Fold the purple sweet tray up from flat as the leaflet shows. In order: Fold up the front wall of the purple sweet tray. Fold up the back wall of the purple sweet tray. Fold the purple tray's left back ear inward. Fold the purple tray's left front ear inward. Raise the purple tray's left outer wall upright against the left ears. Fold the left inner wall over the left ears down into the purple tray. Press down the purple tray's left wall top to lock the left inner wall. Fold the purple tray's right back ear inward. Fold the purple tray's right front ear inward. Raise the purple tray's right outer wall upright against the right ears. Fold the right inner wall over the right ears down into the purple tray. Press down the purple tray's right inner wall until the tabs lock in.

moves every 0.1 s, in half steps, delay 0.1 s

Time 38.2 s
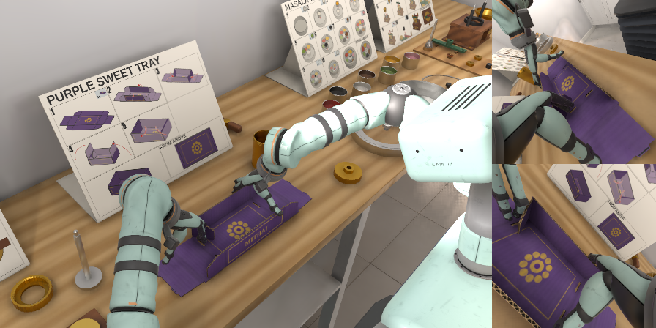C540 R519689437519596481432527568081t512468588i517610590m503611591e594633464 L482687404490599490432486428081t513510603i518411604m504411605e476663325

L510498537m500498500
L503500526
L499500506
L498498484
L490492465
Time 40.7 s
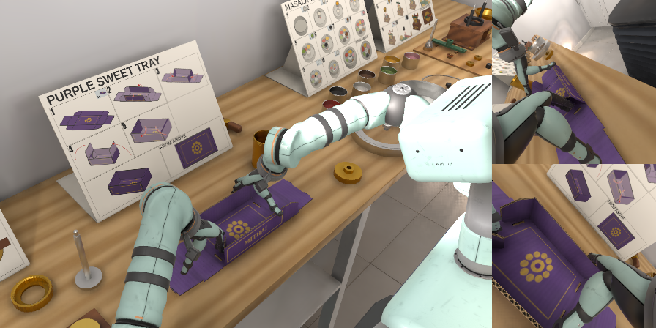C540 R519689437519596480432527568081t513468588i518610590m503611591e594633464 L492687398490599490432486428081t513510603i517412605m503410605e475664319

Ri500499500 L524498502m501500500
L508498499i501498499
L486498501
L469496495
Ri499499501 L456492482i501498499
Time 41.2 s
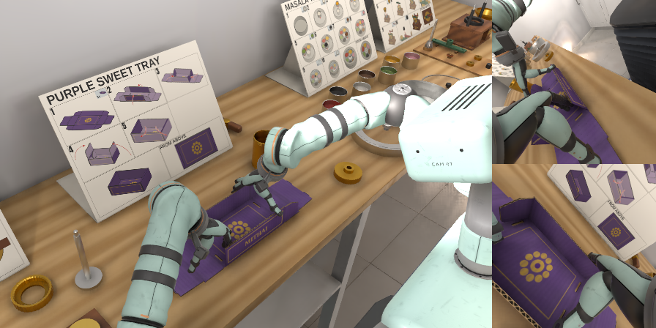C540 R519689437519596481432527568081t513468588i518610589m503611591e594633464 L493687399490599490432486428081t513510603i518411604m504410605e476666321

Rt500509507 L450486467
L449478455i500500501
L462480462
L484490482
Rt501509508
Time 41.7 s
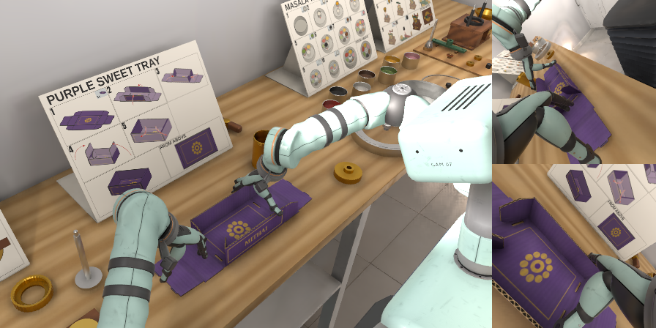C540 R519689437519596481432527568081t512468588i517610590m503611591e594633464 L482684390490599491432487428081t513510603i518411604m504410605e473661312

L500498502
hold
Lt504498501i500497499
Lt528480501i501490496m500493499
Lt548455491i502477487m500482496
Lt545432474i504472480m500473489
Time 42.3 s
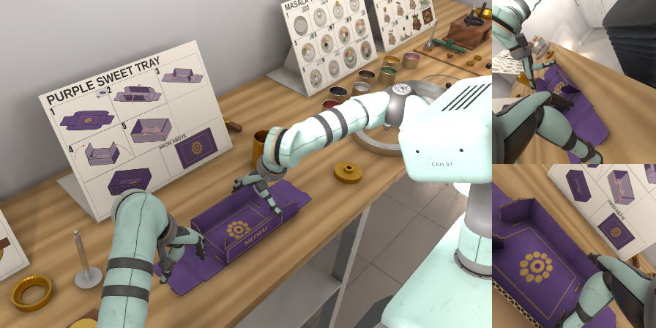C540 R519689437519596481432527568081t513468589i517610590m503611591e594633464 L481683389490599490432486428081t521506605i518409604m504408605e473661311

Lt514425461i504476480m500473486
Ri501500500 Lt488442467i502488488m500480486
hold
Lt491490494i499502501m500497497
Lt495504505i495518514m499517511
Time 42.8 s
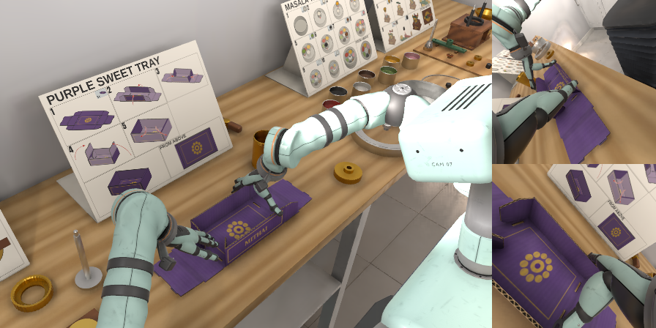C540 R519689437519596480432527568081t513468589i518610590m503611591e594633464 L481683389490599490432486428027t554417564i522381584m504374589e473661311

Rt501510507 Lt493517510i492543523m499557516
Lt485528510i493565517m501583490
Ri499499501 Lt476536501i498557505m502567465
Lt475533495i501536498m503534460
Lt482522494
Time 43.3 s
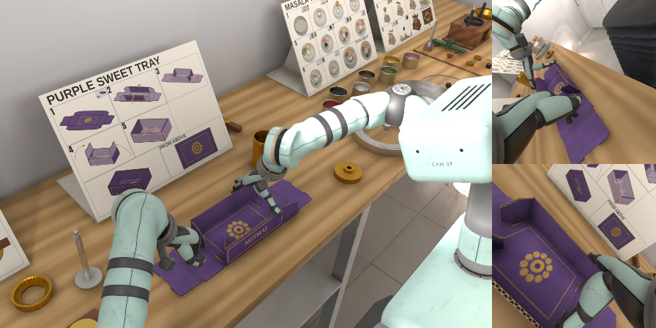C540 R519689437519596481432527568081t513468588i518610589m503611591e594633464 L481683389490599490432486428000t536440574i513445608m504455585e473661311

Lt492510497i500503499
Li500502499
R504514502507500505500 L498498498504498498500t499501499m500500499
R504514500509500507500 L493500493511492493500t498501498
R504512498509500507500t501510508 L491502489517488488500e513534469
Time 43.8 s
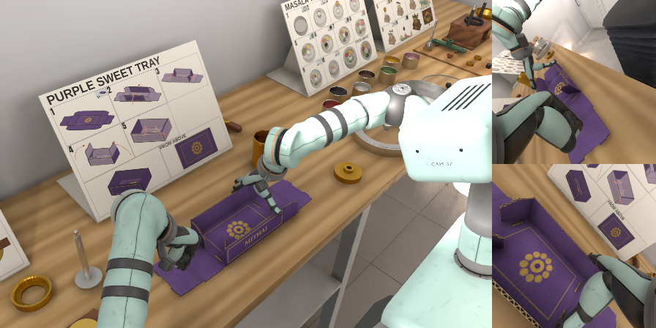C540 R519689437519596481431527568081t513468588i518610590m503611591e594633464 L481683389491599491432488427000t520462569i515460604m505464563e473661311

L488504485521486488500
L486506485523484486500
Rt501511508 L486506485525484485500
L486506483525484485500
L486506483522484484500
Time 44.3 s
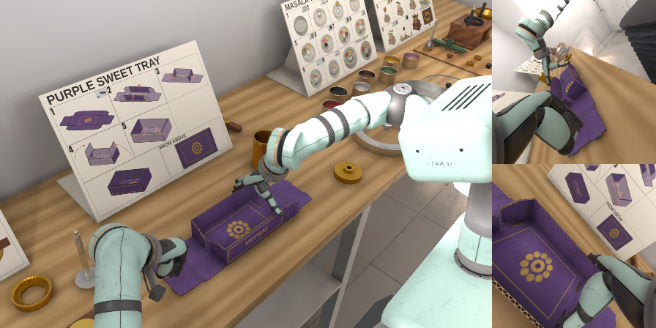C540 R519689437517597482431525568081t513468588i517610590m503611591e595632464 L478685386504599512443512419000t518462567i515460604m505463563e478672299

L486506485522484484500
Rt502511509i501500500 L486506485523484486500
L488506485525482485500
L491506489525482485500e542550482
L493516491519486488500e541546490
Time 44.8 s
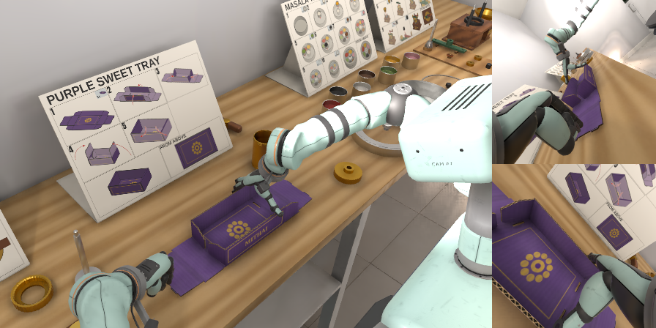C540 R519689437517597482431525568081t513469589i518610590m503611591e595632464 L475687382514592535460538416000t518462567i515460604m505463563e487683289

L493530493513492493500
R502516502 L496534496508496495500
L500526500
L504514504
L509504509
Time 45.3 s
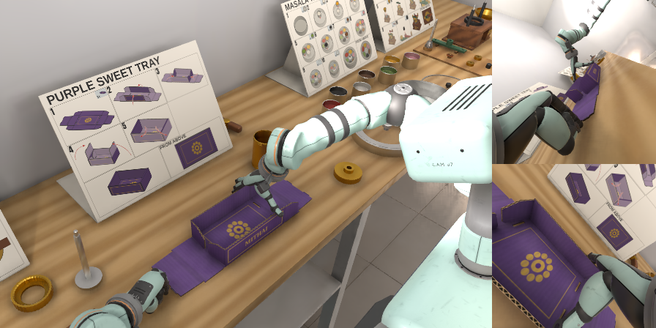C540 R519689437517597482431525568081t513469589i518610590m503611591e595632464 L473693381518587547470550419000t518462567i515460604m505463563e495692287

Rt502511507i500499500 L513500513i499497501
L514500515
L511500511
L509500507i500497501
L507502505500500500500i499497501
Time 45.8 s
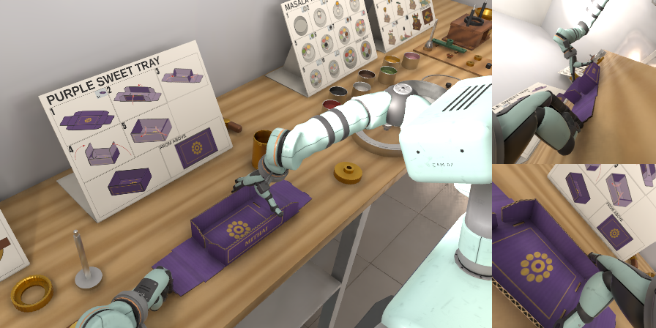C540 R519689437517597482431525568081t513468588i518610589m503611591e595633464 L475694383517587547470550419000t518462567i515462604m505463563e496692288

Ri500500501
hold
Rt502511509 L509498505i499496502
L509494507
Rt503511509i499499501 L509486509
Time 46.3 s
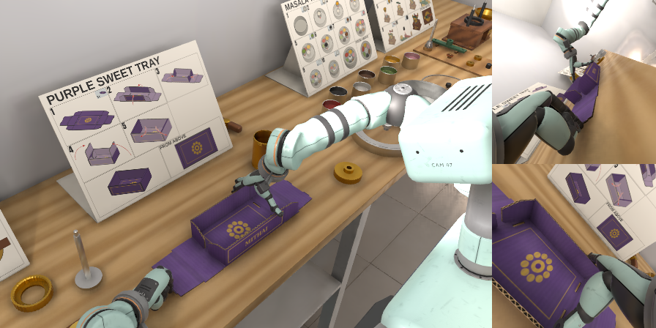C540 R519689437517597482431525568081t512468588i518611589m503611591e595633464 L475694383517587547470550419000t518462567i515463603m505463563e496692288

L511478509
L511474509
L513472511i499492503
Ri500499501 L518470514i499491503
L520470518i498490503
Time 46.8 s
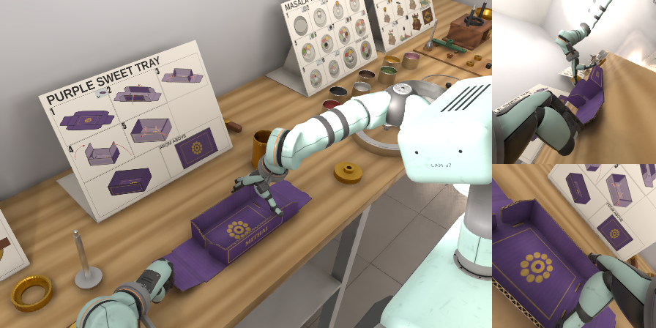C540 R519689437517597482431525568081t512469589i517610590m503611591e595633464 L476688384517587547470550419000t518463567i516466602m505463563e493690289

Rt504511508 L520476516i498487504
L513488511i497486505
Ri500499500
Li498487505
Li498488504
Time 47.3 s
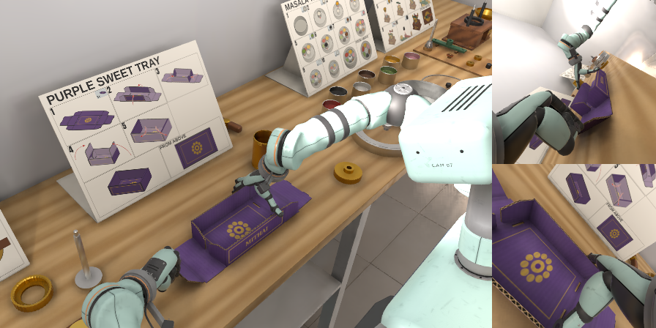C540 R519689437517597482431525568081t513469589i518610590m503611591e595633464 L479683386517587547470550419000t518463567i516465602m505463563e491688290

hold
hold
L495500492497492488500i498488504
L486500479494484477500i499492503e508502481
L479510476493482471500i499498501
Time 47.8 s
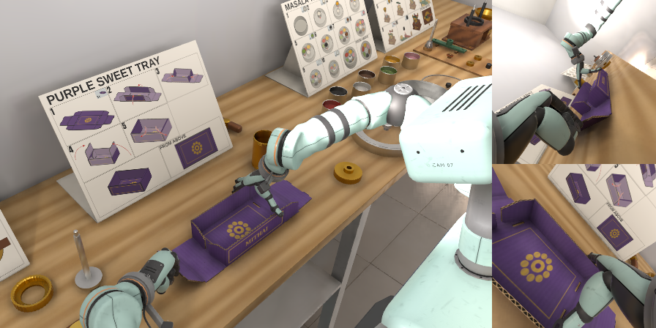C540 R519689437517597482431525568081t513469589i518610590m503611591e595633464 L478683384521586546476550417000t518463567i514459604m505463563e492688289

L478524478493482469500i500502500
L482534486493482469500i500503500
L493538495493482469500
L505528506493482469500i500501500
L514516517493482471500
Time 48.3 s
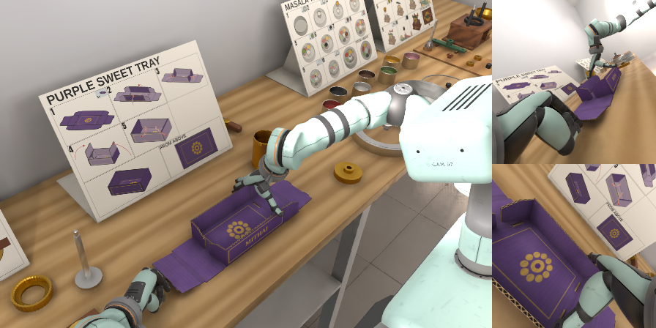C540 R519689437517597482431525568081t513469589i518610590m503611591e595633464 L474691381538580546506547412000t518463567i514459605m505463563e496690284

L525508526496484476500
L534504533496488480500i500498501
L538500538497494488500
Ri500500501 L536496536i500499500
L529494529i500501500
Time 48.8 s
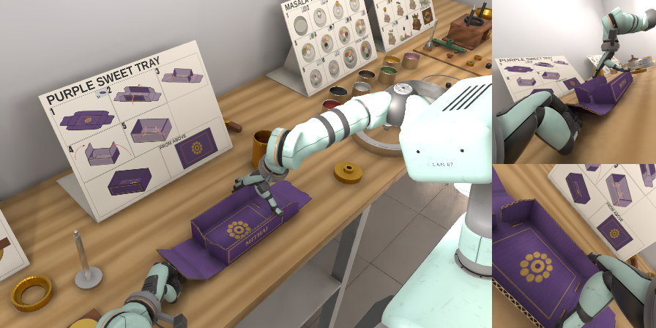C540 R519689437517597482431525568081t513469589i518610590m503611591e595633464 L482693388547574547524541412000t518463567i515459605m505463563e498693286

L520490522498500502500i500501500
L516484516491500509500i500501500e486492516
L516476514484500516500i500501500
L514470515478500522500
L514466515476500525500
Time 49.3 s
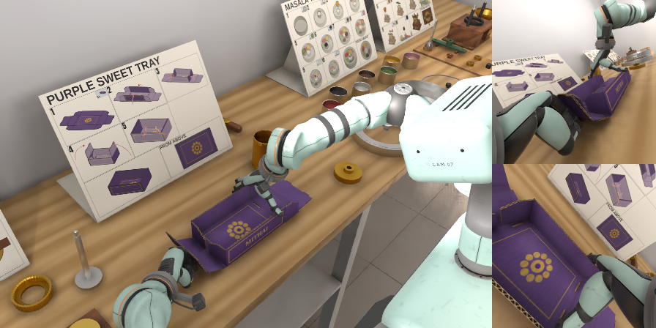C540 R519689437517597482431525568081t513469589i518611590m503611591e595633464 L487689393541582540521535409000t518463567i515461604m505463563e494691290

L513466513474500525500
Rt502512508 L509468509476500525500i500499500
Ri500498500 L505478506486500516500
hold
hold
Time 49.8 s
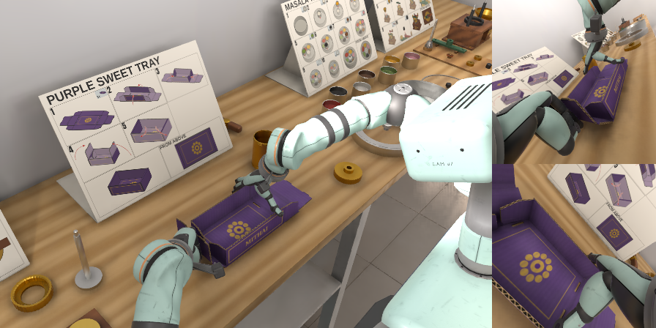C540 R519689437517597482431525568081t513468588i518610590m503611591e595632464 L488683395524594524516521403000t518463567i515462604m505463563e482678296

Li500499500
hold
Ri500500501 Li500499500
Ri500501500 L502500502i500499500
Rt503512509 L502500504
Ri500500501 Li500499500
hold
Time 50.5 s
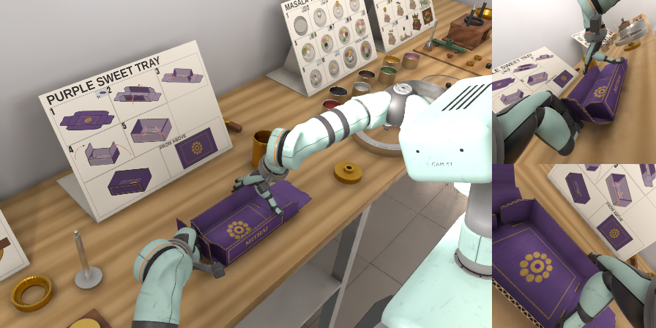C540 R519689437517597482431525568081t513469588i518610589m503611591e595632464 L489683395524594524515521403000t518463567i515463604m505463563e482678296

Ri500499501 Li500499500
Rt502512509
Ri500498501
Rt502513510 Lt500500502i499497501
Lt499501513i499486504m499499509
Rt503513509 Lt497514531i498467504m499492526
Lt496538534i500459501m498469539
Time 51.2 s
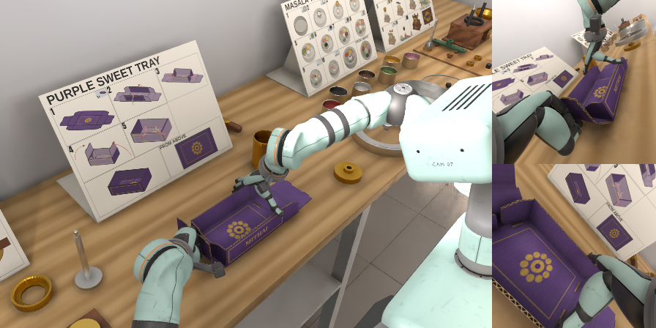C540 R519689437517597482431525568081t513469589i518610590m503611591e595632464 L489683395524594524515521403000t517463575i514456606m505464568e482678296

Lt496543523i501463498m499450532
Lt498533507i502478497m499455516
Lt499517499i504482496
Lt500507498i503485495
Li504485495
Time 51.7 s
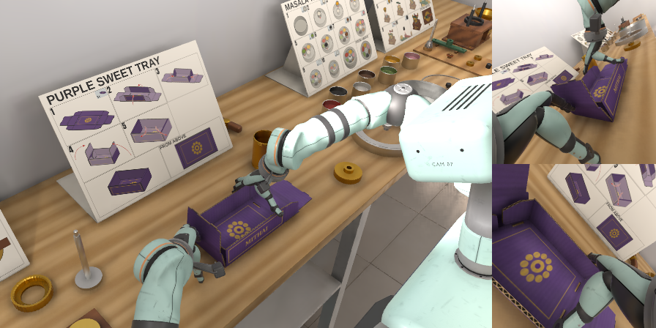C540 R519689437517597482431525568081t513469589i518610590m503611591e595632464 L489683395524594524516521403081t513508604i516417606m503412606e482678296

hold
Ri499500500 Li503493497
hold
Li502499499
hold
Li501499500
Lt500497501i500501500m500501500
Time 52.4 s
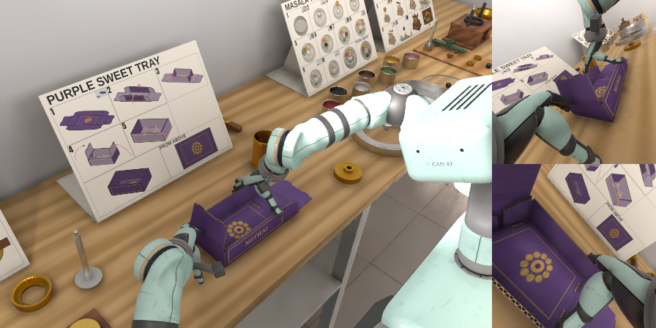C540 R519689437517597482431525568081t513469589i517610590m503611591e595632464 L489683395524594524516521404081t513510603i519408603m503411605e482678296

Rt502513509i501500500 L500498500502508502500t500488502i499508502m500506500
L496498498505520506500t500483501i499514502m500512500
Ri501500501 L494498501507526507500i500517502m500512500
L492498505507526507500t500490500i500513500m500512500
Ri500499501 L495498509507526507500t500489500i500511500m500512500
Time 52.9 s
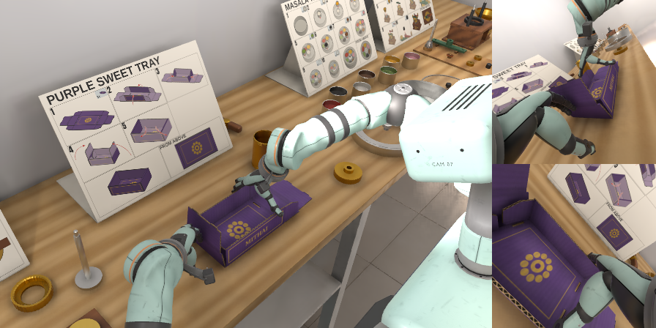C540 R519689437517597482431525568081t513469589i518611589m503611591e595632464 L487683395524594525500525403057t513494605i518425606m503423605e482678296

L495496509507526507500t500493500i500511500m500512500e500506522
Ri500498501 L495496509507526507500t500494500i500505500m500511500
L497496508507528507500t500496500i500505500m500505500
L497498508507528507500i500503500m500503500
L499498510507526505500t500497499i500504499m500502499
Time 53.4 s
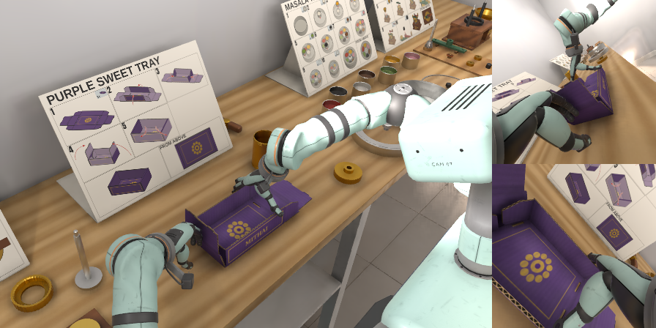C540 R519689437517597482431525568081t513469589i518610590m503611591e595633464 L486683397524594525474531409034t513484605i517437605m503438605e482679301

L499498510507526507500t501488497i500509498m500506498
L499496510507526507500t501480495i500514497m500508498
Ri499500500 L501496510507526507500t499502501i500498501m500499501
Rt502513510 L503498510507526507500t499509502m500495502
L503498510507526507500m500493502
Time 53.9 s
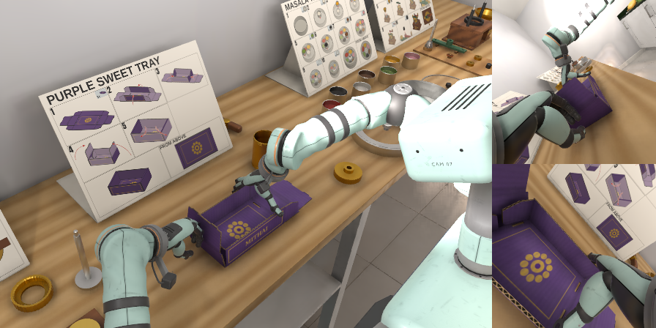C540 R519689437517597482431525568081t513469589i518610590m503611591e595632464 L485682400524594526450535421017t513474603i517445604m503443604e481678308

L503496510507526507500
L505496510505518506500m500496500
L507496509
Ri500499500 L505496506m501498500
Rt502513508i501499500
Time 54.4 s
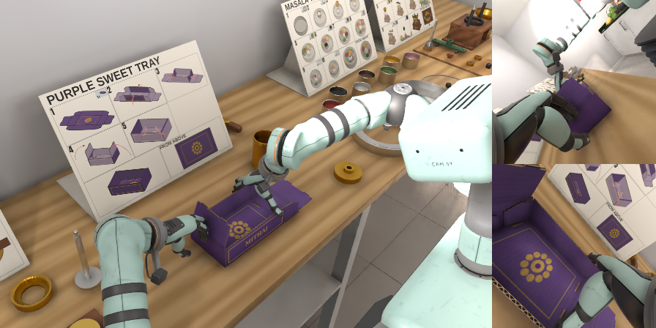C540 R519689437517597482431525568081t513469590i517610590m503611591e595632464 L486682402524594526436535431031t513482604i517440605m503438605e480676313

hold
hold
Ri500500501
L502498504
Ri500500501 L507494507m499499501
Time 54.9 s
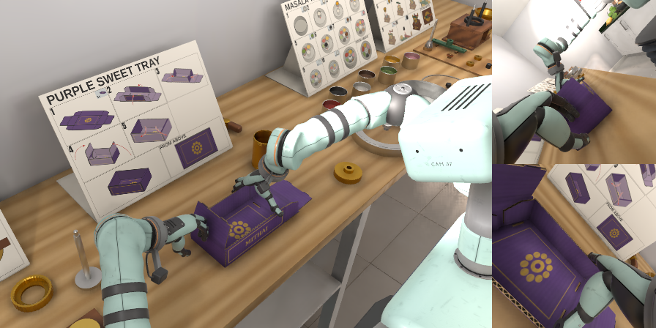C540 R519689437517597482431525568081t513469588i518610589m503611591e595632464 L486682402524594526437535431031t512483604i517440605m504438605e480676314

Rt503513509 L511492511
L513490513
L516492514
Rt503513510 L516496514
L516502514i501496500m500494501
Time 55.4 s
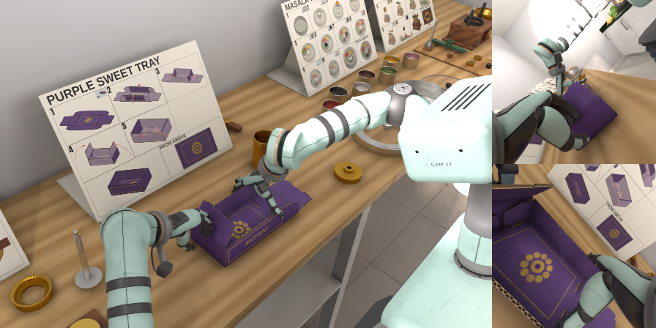C540 R519689437517597482431525568081t512469588i518611589m503611591e595632464 L488680405524594526437535431027t512483604i517443605m503443605e480676315

Ri500498501 L516506514i501494501m500492502
L515510512i501491501m500489502
L515512512i501489502m500487503
Ri501499501 L518514514i501487502m500486503
L522512518i501485503m500485504
